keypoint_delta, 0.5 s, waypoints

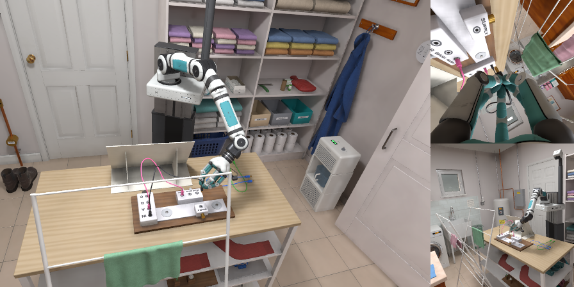R 58 900 951, -59 61 -52, -43 -79 -43, 9, tips 0 -11 145, 10 -4 145, 9 9 146, -9 9 146, -10 -3 145. Base. Camera 1096, 7 57 82, 99 -12 0

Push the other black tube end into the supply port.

R507585504495490493503503501t500503499i496502498m494496497r506495496l505502497 B500500500
